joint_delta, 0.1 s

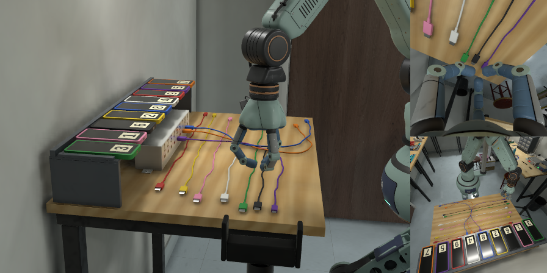R joints -38 21 105 -5 44 -138, 359 302 83, -1 5 -100, -100 2 1, 15, tips 0 -15 132, 13 8 133, -14 8 132. Torso joints 198. Base. Camera 321 1302 474, 15 -94 -31, -99 -16 1

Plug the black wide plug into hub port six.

R509515518499466494501t500499500i500500500m500500500 B500500500
